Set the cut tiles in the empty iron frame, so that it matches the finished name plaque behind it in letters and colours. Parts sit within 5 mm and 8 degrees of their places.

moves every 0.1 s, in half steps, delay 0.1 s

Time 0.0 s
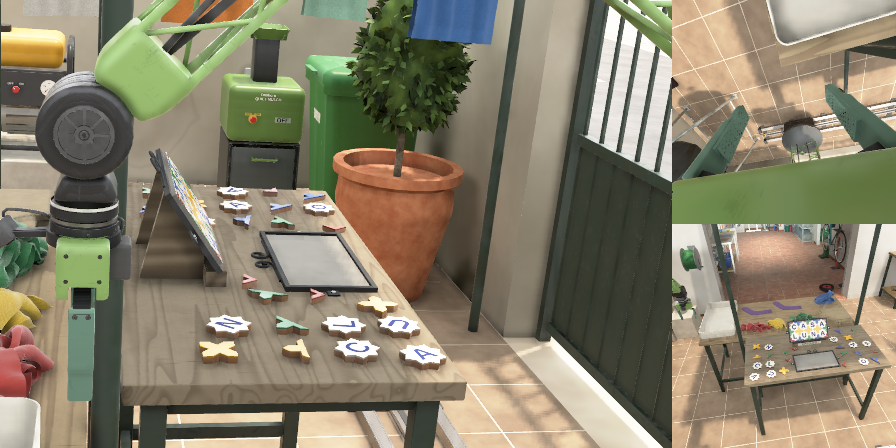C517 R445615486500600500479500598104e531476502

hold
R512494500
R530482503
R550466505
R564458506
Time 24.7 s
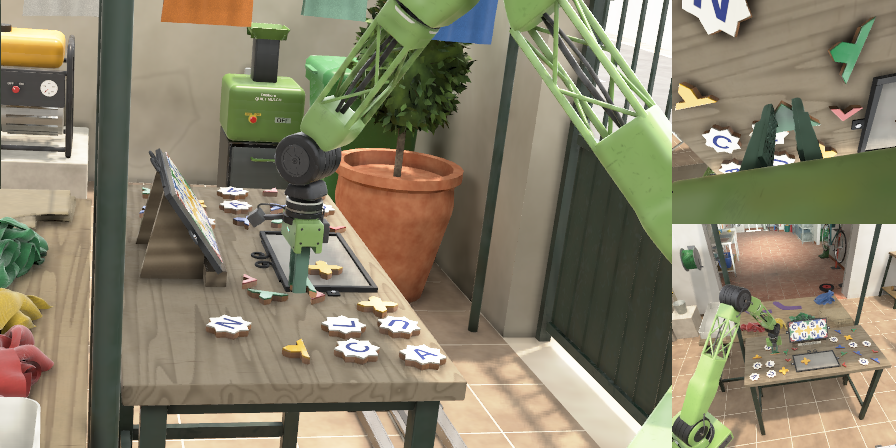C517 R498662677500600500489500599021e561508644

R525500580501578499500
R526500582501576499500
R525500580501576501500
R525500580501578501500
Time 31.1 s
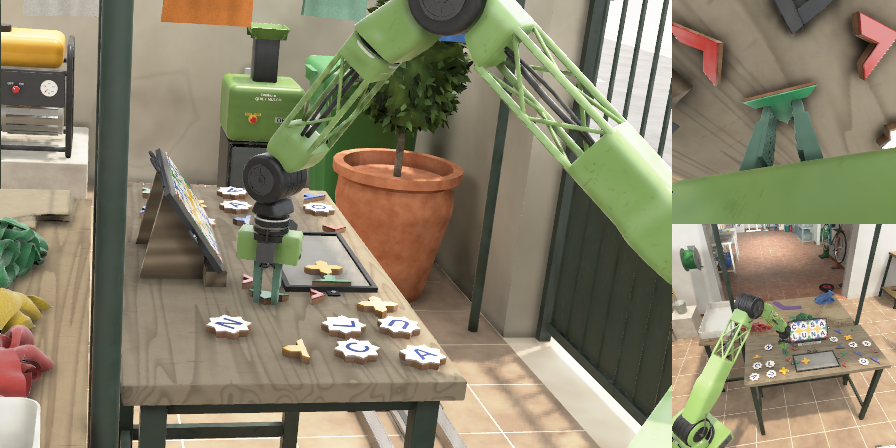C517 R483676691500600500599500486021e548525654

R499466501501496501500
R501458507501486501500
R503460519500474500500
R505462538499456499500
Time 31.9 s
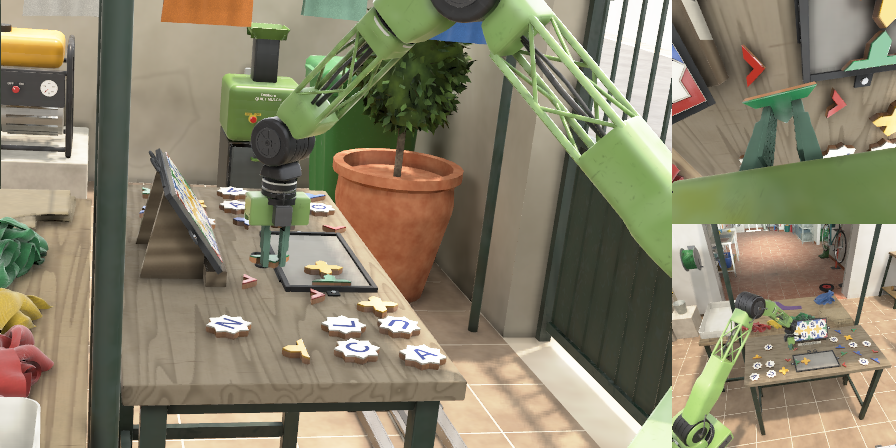C517 R485662705500600500593500538021e555520658

R511498580500430500500
R512500581500430500500
R512502581501430501500
R509500581501432501500
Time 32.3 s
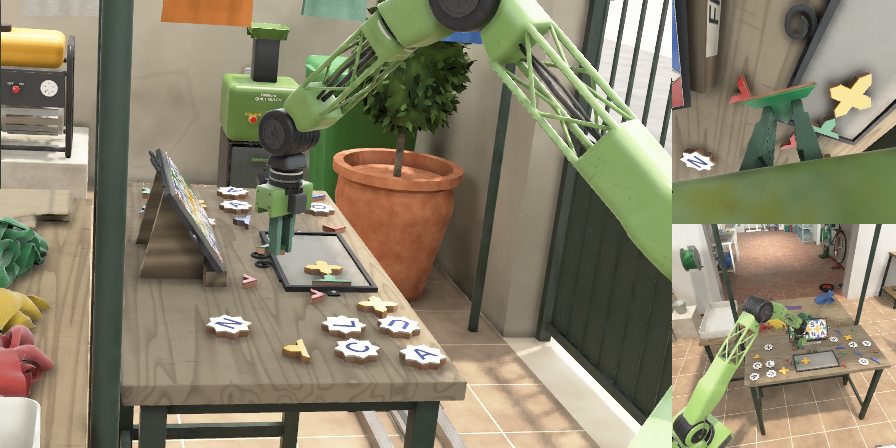C517 R487662723500600500560500580021e558525668

R511500583500432500500
R511504580500430500500
R512504576500432500500
R509504565503438500500
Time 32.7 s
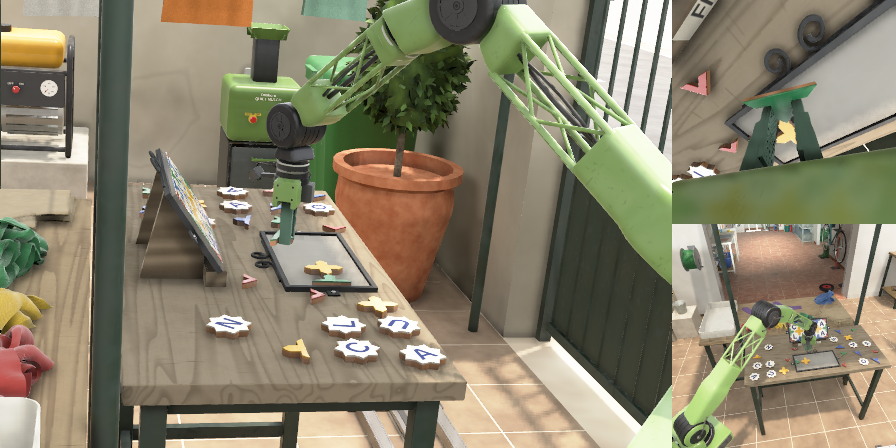C517 R490662743500600499505501600021e560532680

R505506550503454500500
R504504531500470500500
R504504516500484500500
R501502507
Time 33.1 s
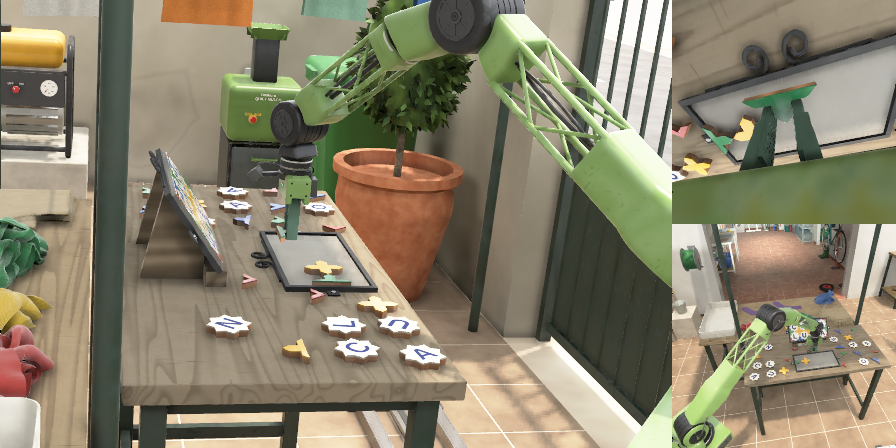C517 R491663750500600500480500598021e561536684

hold
R500500500500500500500
hold
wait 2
R500520500500498500500
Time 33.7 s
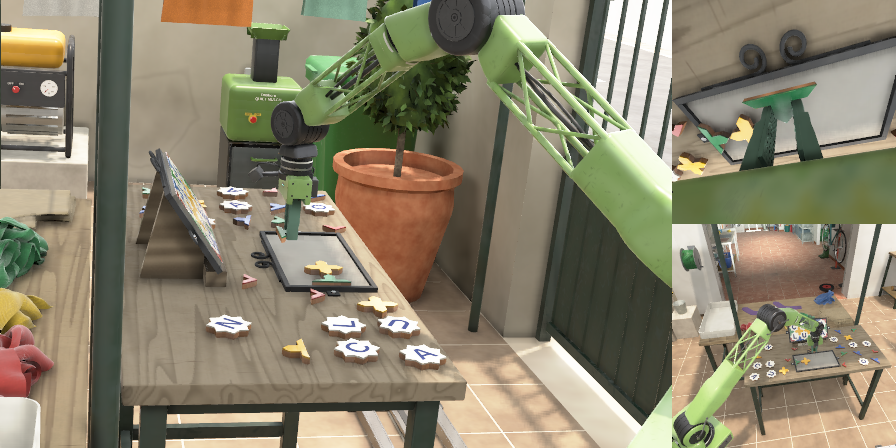C517 R491664751500600500479500598021e561536685

R501540501
R501548501
R500540500
R499530499
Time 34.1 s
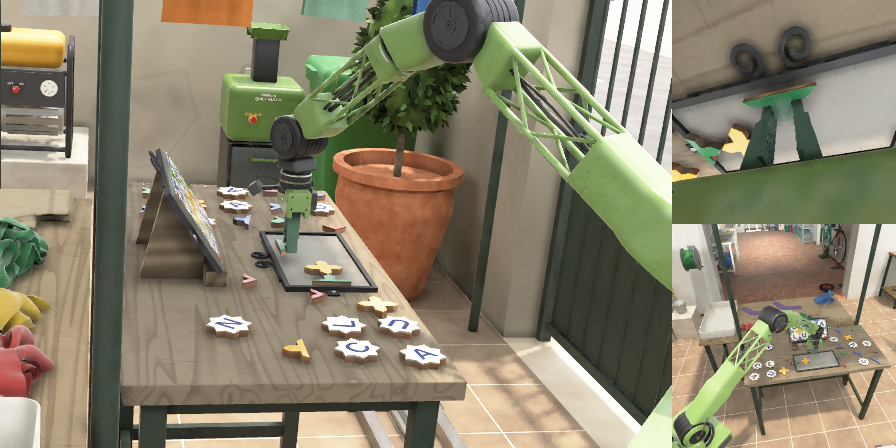C517 R491672751500600500479500598021e559539687

R500520500
hold
R500500500
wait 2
R500500500500500500510
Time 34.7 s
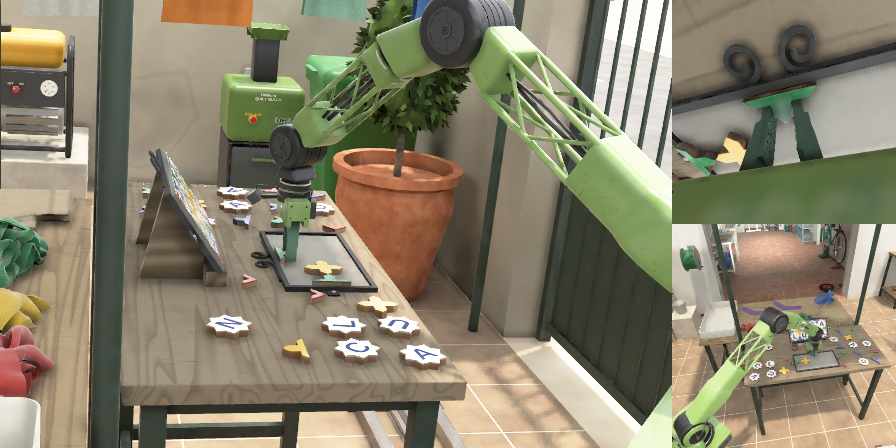C517 R491675751500600500479500598021e558542688

R500500500500500500509
hold
hold
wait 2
R500478500
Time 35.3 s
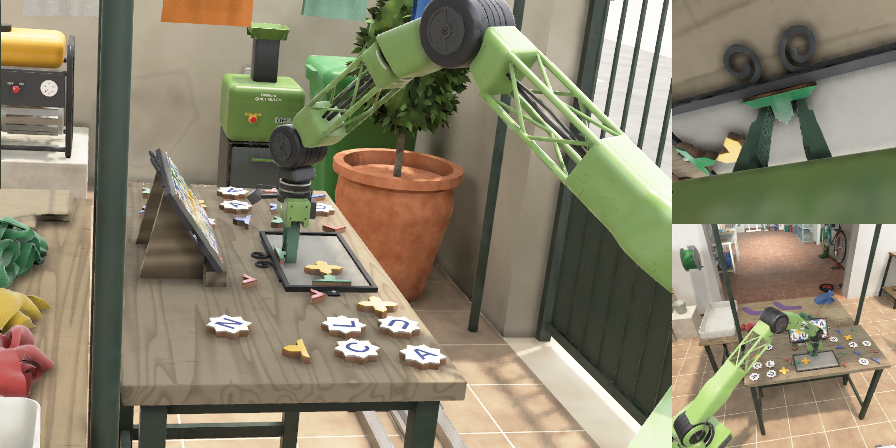C517 R491675751500600500478500598030e558542688

R500460497
R506460480500508500500
R511478462500520500500
R515486440500532500500
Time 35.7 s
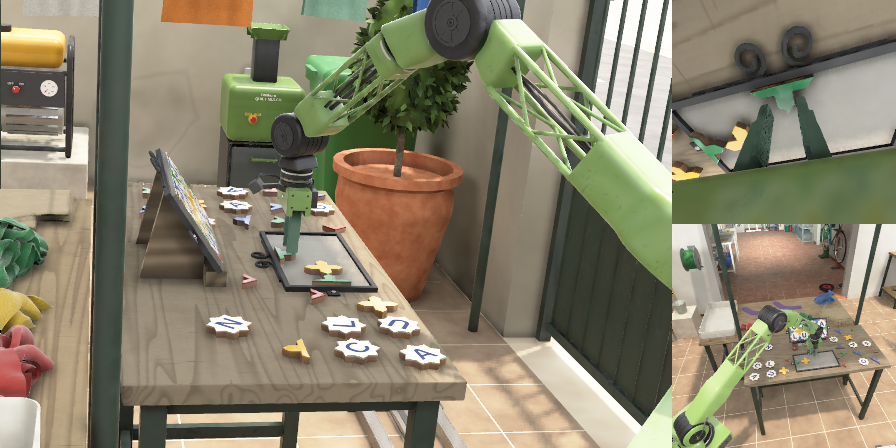C517 R492669749500600500481500598030e560537685

R522490423500542500489
R524496410500548500500
R527500405500552500500
R527502402499554499500
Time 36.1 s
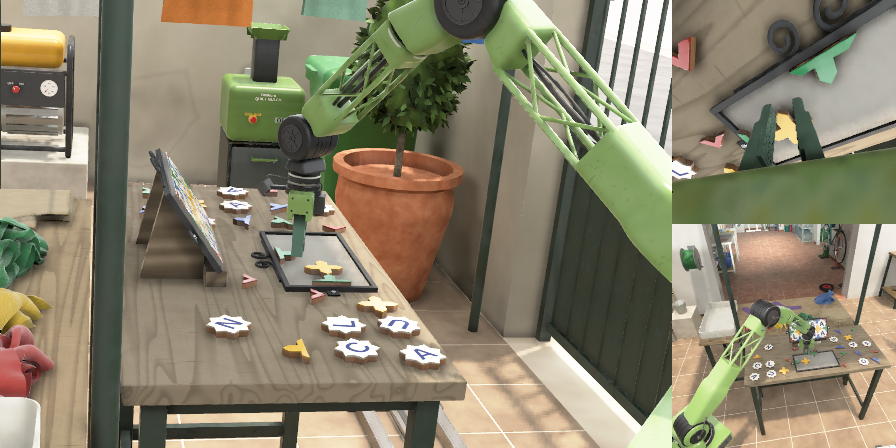C517 R496667733500600501511499599020e562527676

R527502402497554500500
R526504410497552500500
R522508423499546499500
R515512443499534499500
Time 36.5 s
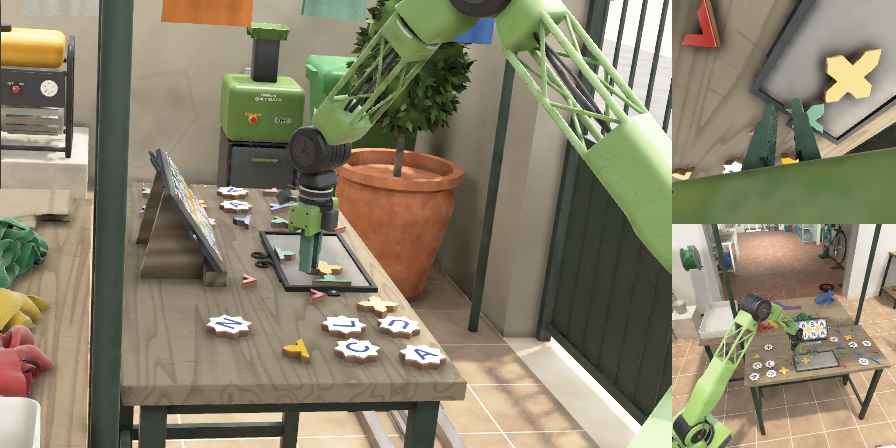C517 R502667712499600500550500587019e563518665

R510508461500524500500
R507504478500514500500
hold
hold
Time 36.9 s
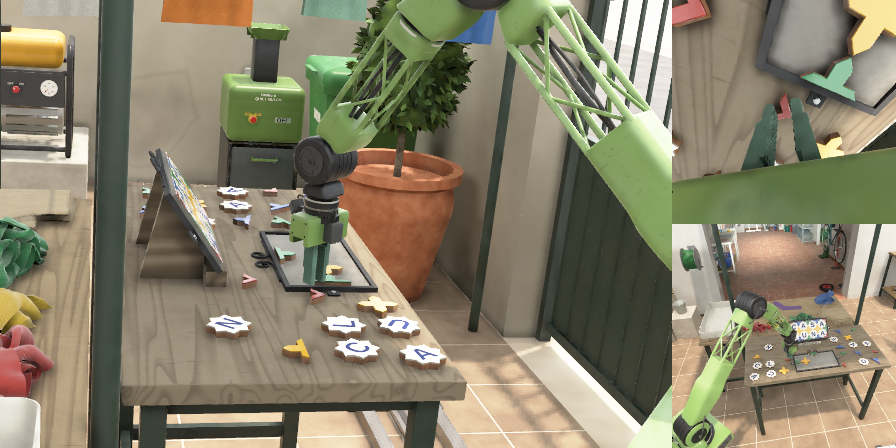C517 R504669703500600501566500575019e563515660

hold
hold
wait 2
R501516499
R501530499500502500500
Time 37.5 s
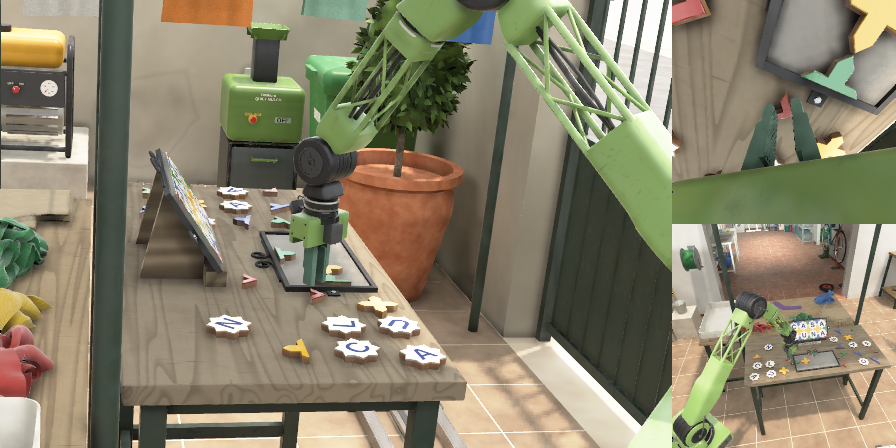C517 R504669702500600500566500575019e563515661

R500532500
R500520500500500500481
R500512500
R500506500
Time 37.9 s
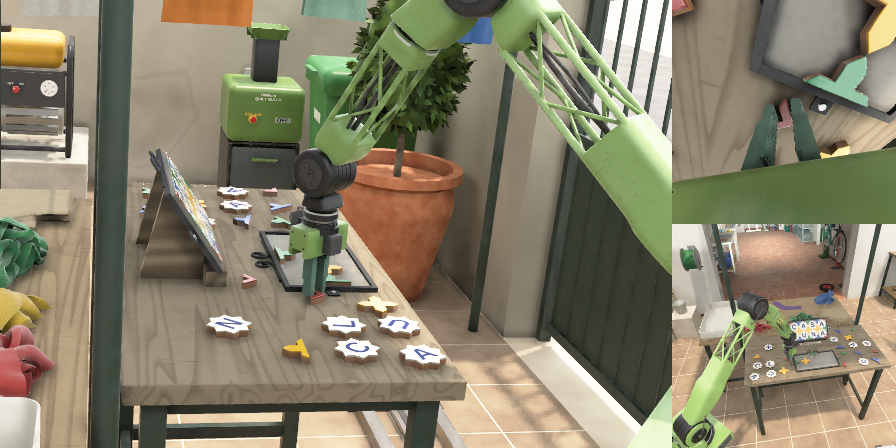C517 R505675702500600500566500575013e560519662

hold
R500502500
hold
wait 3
R500482500
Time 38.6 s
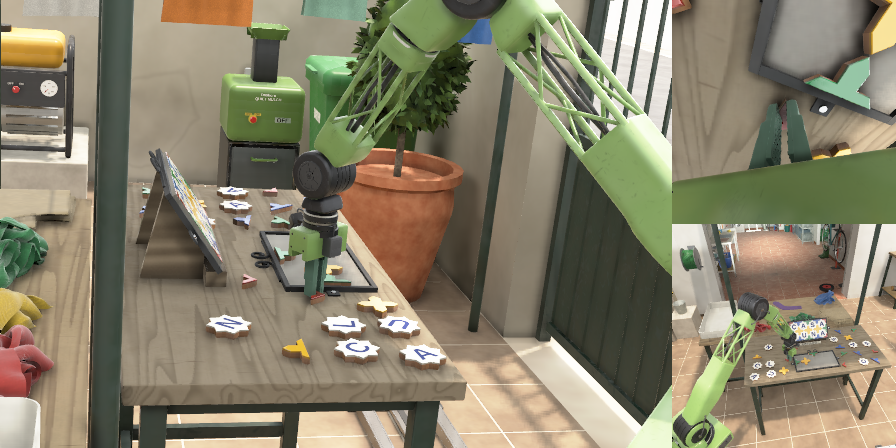C517 R505676702500600500566500575009e560519663

R501464501500502500500
R511458509500508500500
R522468521500516500500
R538476533500526500500
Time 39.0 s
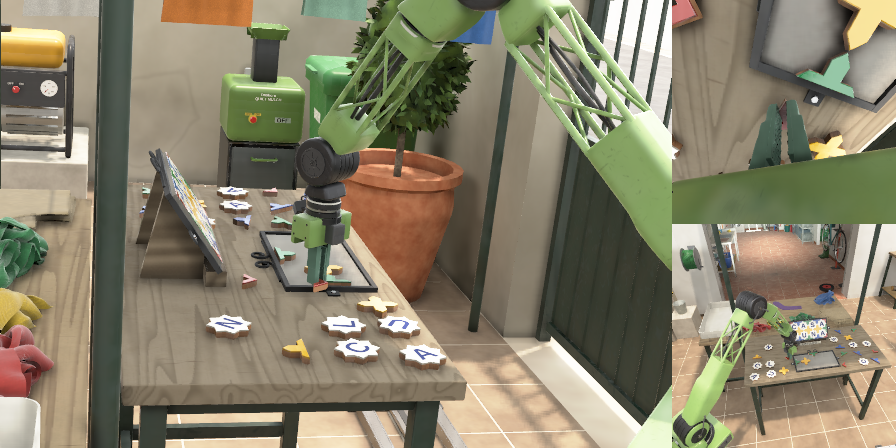C517 R506669704500600500570500572009e563515661

R552484545500536500500
R560492553500542500500
R564498558500544500500
R560502553500544500500
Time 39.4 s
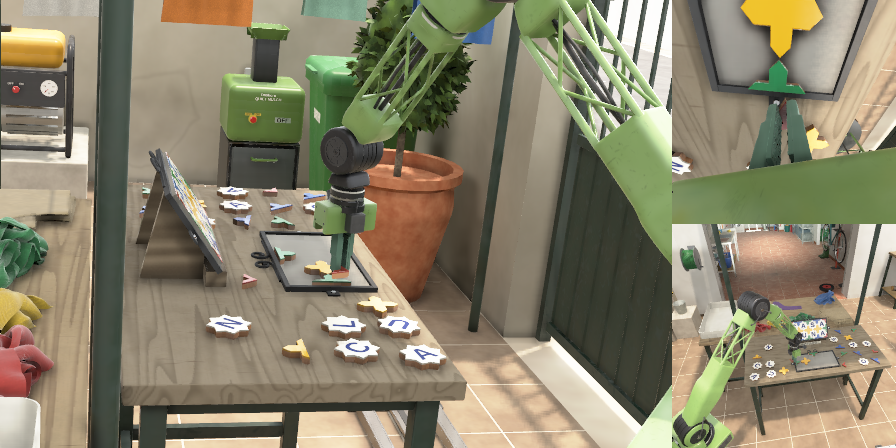C517 R518666714500600500587500549009e571512666

R553504546500540500500
R542504534500530500500
R527504524501520499500
R514504512501512499500
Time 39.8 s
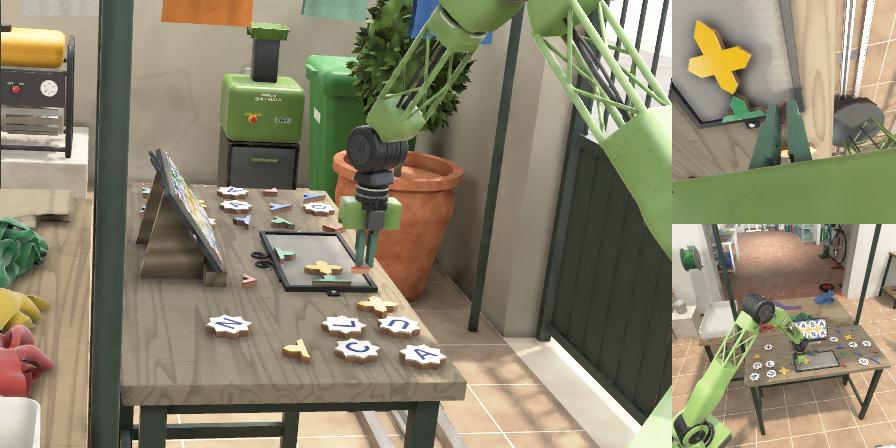C517 R529667723500600500597500525009e578511673

R505502506
hold
hold
hold
hold
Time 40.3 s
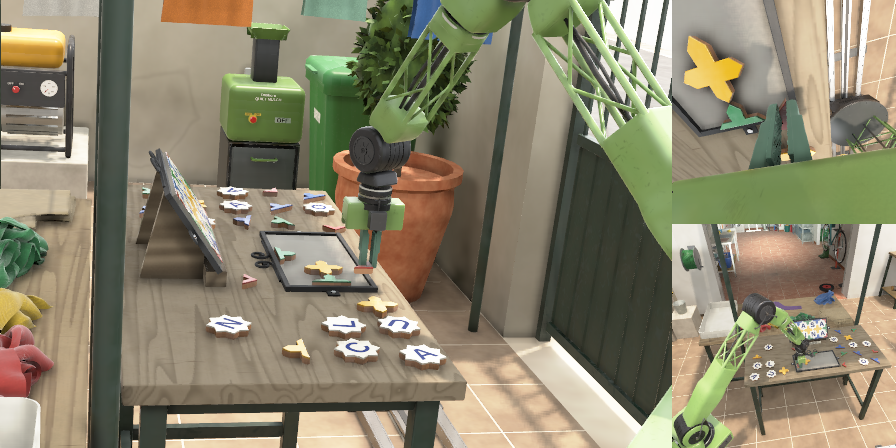C517 R530667724500600501598500521009e579512674

hold
R500514500
R500526500
R500530500
R501526499
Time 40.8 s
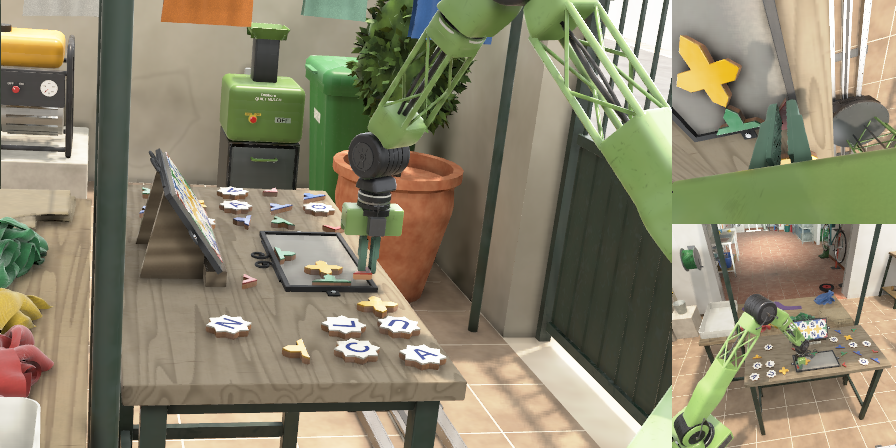C517 R530671724500600501598500521009e578513675

R500520500
R500512500
R500504500
hold
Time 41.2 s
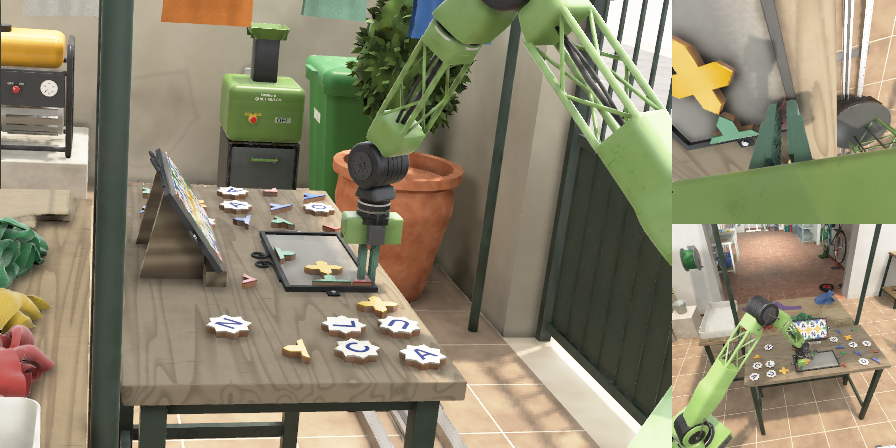C517 R530674724500600500598500521009e576516677

hold
R500500500500500500510
R500500500500500500506
hold
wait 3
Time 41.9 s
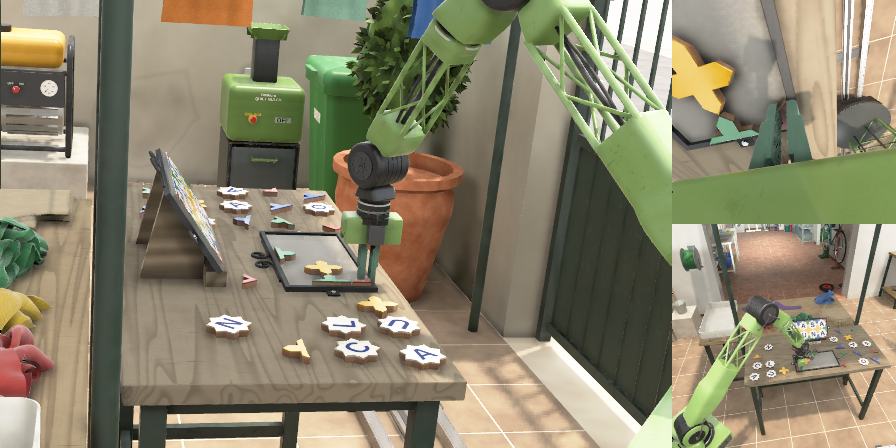C517 R530674724500600500598500521015e576516677

hold
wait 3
R500484500
R500468497
R502464482
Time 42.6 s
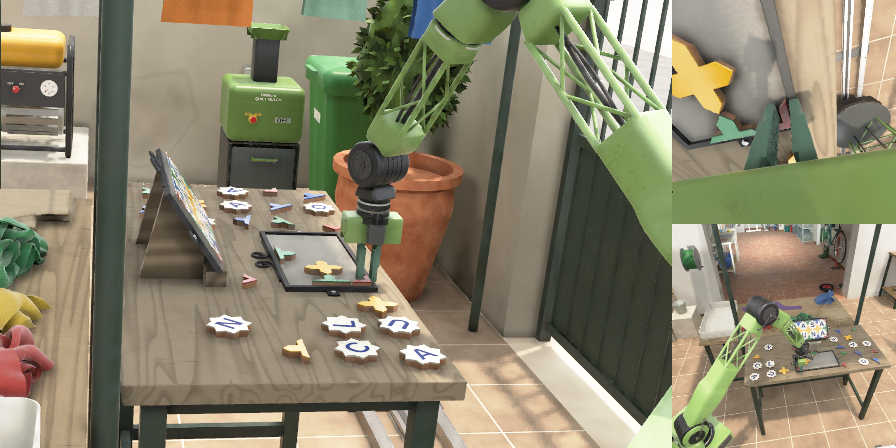C517 R530673724500600500598500521016e577515677

R504476466
R507486445500502500500
R510492428500502500516
R510500423499502499500
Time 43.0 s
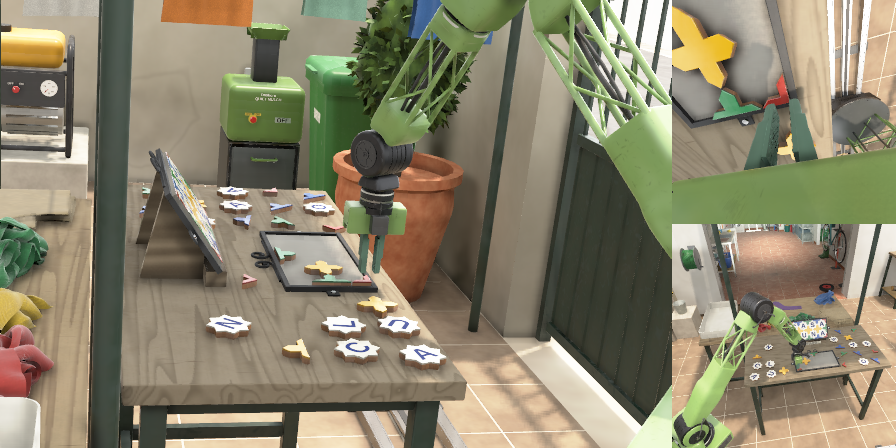C517 R531667717500600501598500521016e579509671

R510504428
R507510445499502501500
R503510462
R504506480
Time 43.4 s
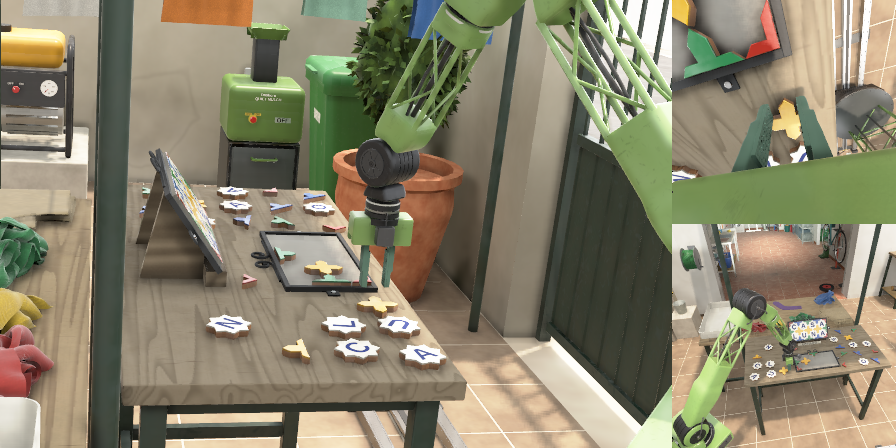C517 R532668702500600500598500519032e577506663

R500502492
hold
hold
R500500500
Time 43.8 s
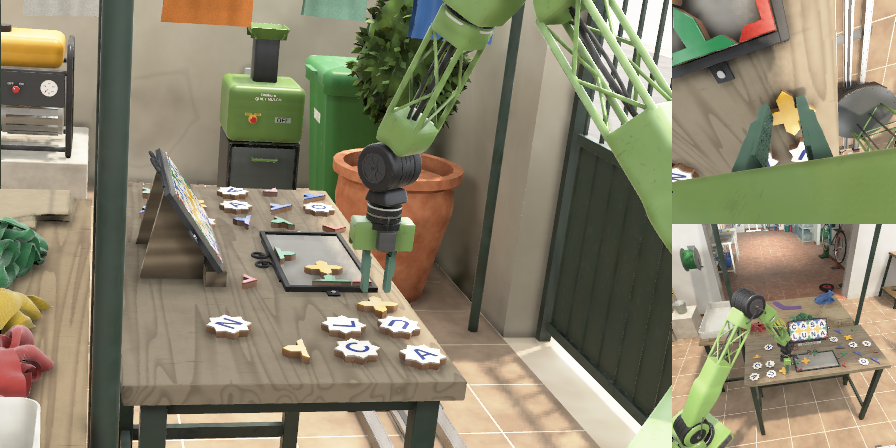C517 R533669699500600500598500519032e577505662

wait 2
R501518501
R501536501
R501536501
R501524499500500500478
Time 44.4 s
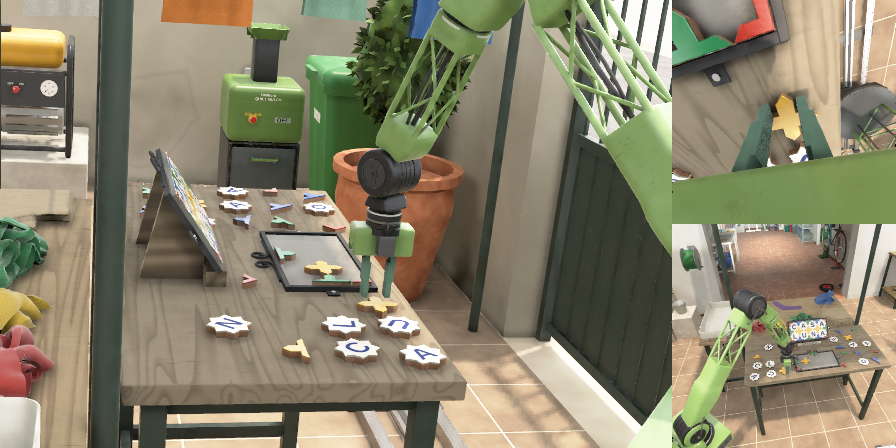C517 R533674699500600500598500519032e574509665

R500514500
R500508500
hold
hold
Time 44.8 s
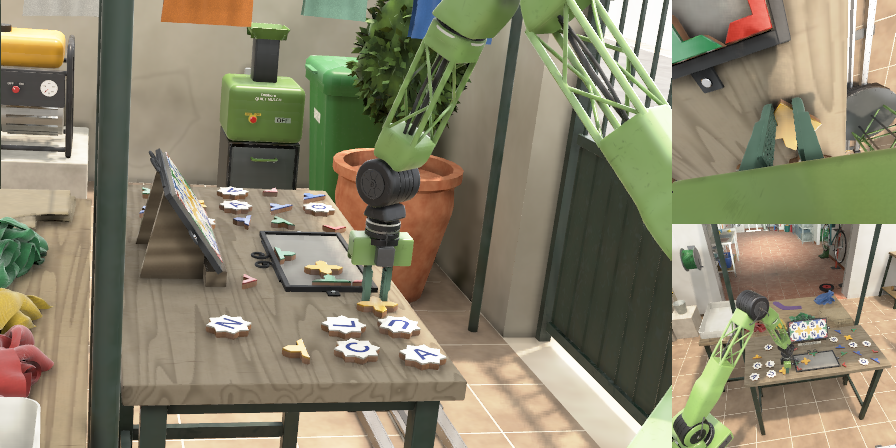C517 R533676699500600500598500519022e573510665

R500480500
R499456501
R497446508
R492454518
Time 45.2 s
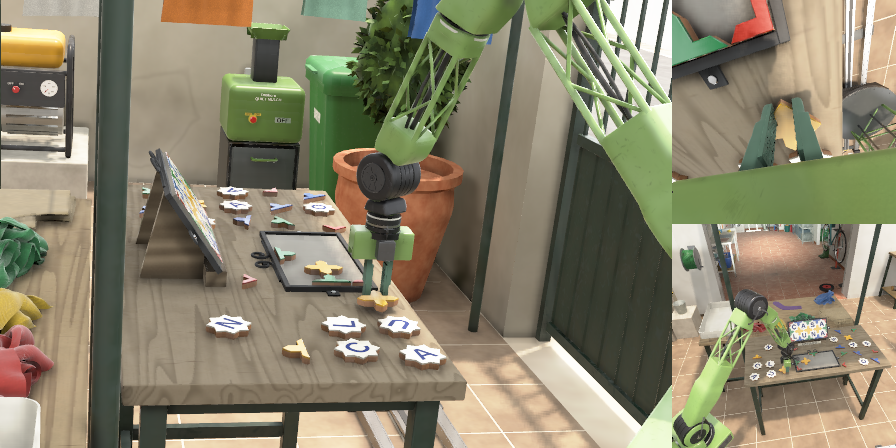C517 R533670700499600500598501519021e577505663

R483458538
R472456555
R463472575
R457488586
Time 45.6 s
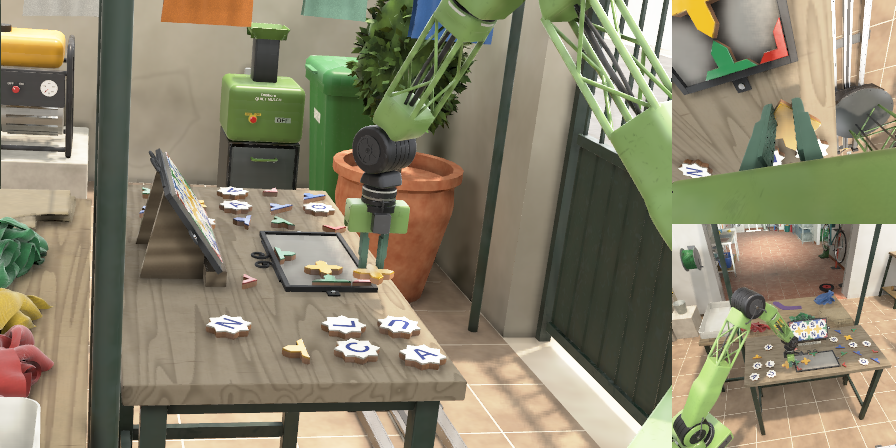C517 R528661709500600500598500519021e579505665

R455498590501498499500
R457500589
R455500590
R455502590
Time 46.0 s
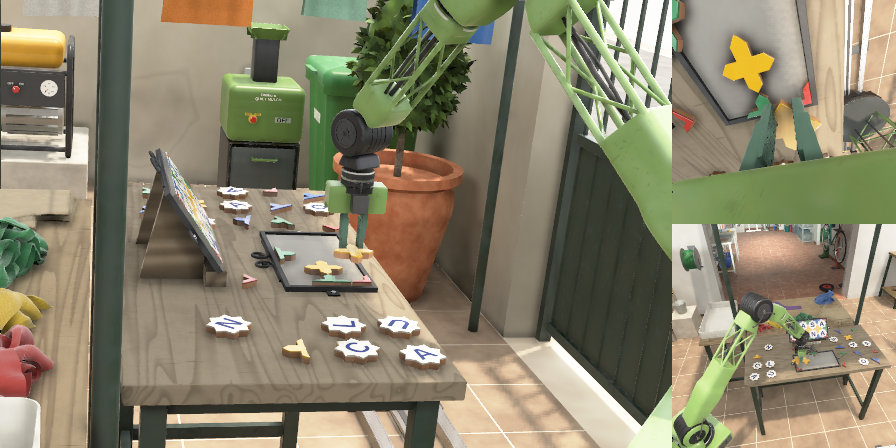C517 R520660727501600500598499520021e576512672

R455502587
R455502587501498501500
R460504580
R465506571
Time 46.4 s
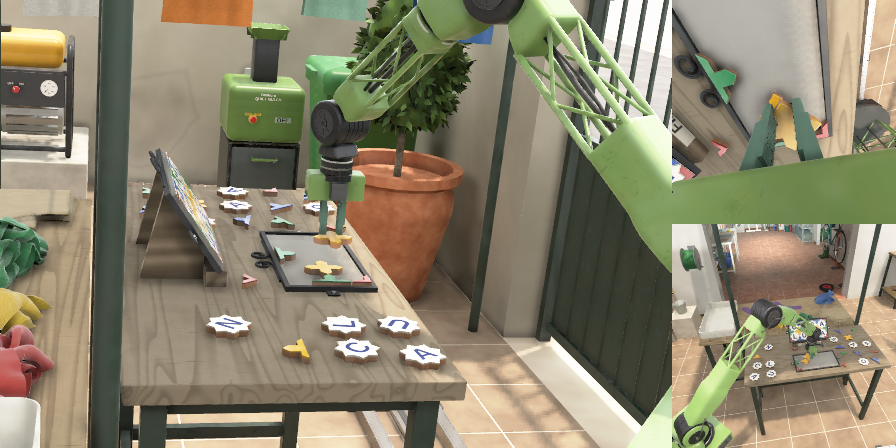C517 R510660746501600500598499520021e572523682

R474506554
R483504538
R491502519
R495502507
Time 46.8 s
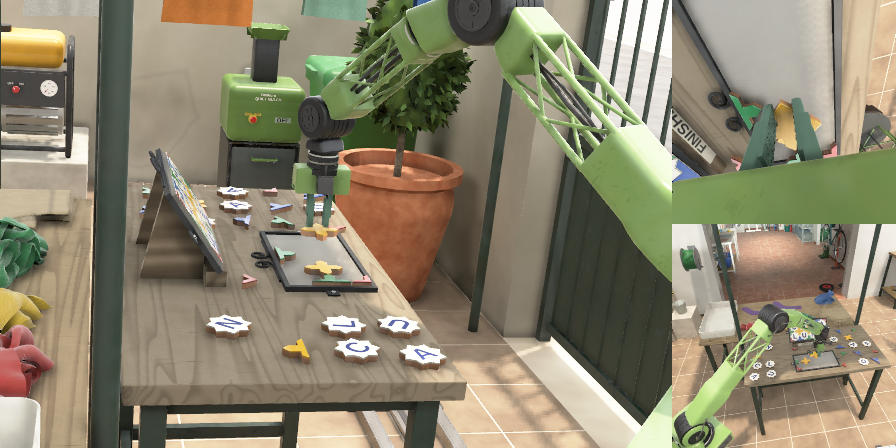C517 R504661759500600500598500521021e569532689

hold
hold
hold
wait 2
R500522500
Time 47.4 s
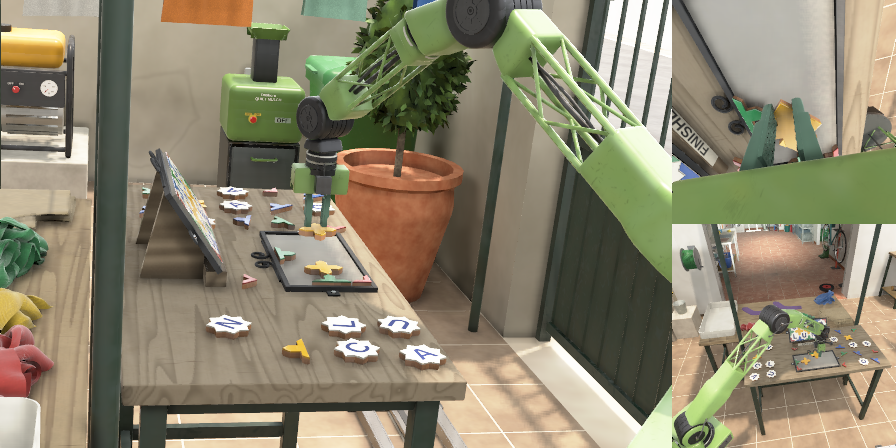C517 R503662759500600500598500521021e569533690

R500546500
R500558500
R500550500
R500534500
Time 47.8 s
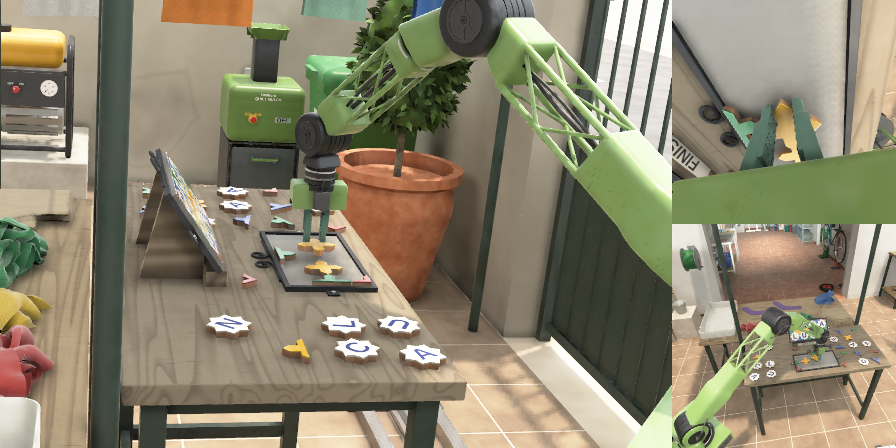C517 R503672759500600500598500521021e566539692

R500520500
R500508500
hold
hold
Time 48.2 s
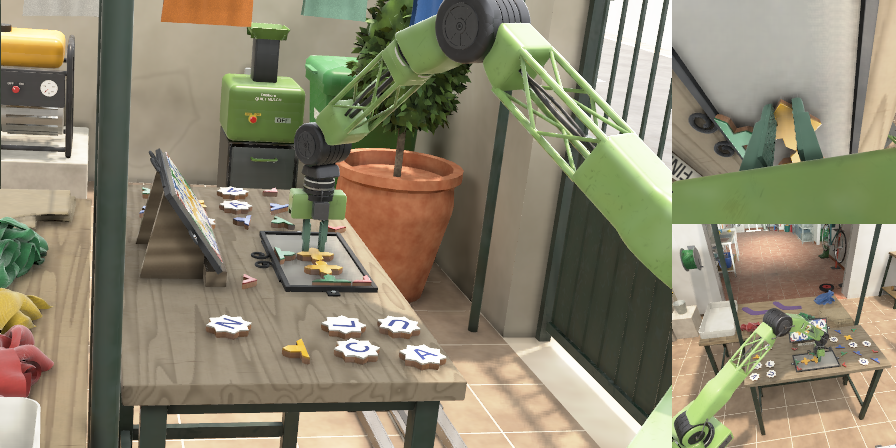C517 R503675759500600500598500521021e565540693

R500500500500498500510
R500500500500498500509
hold
hold
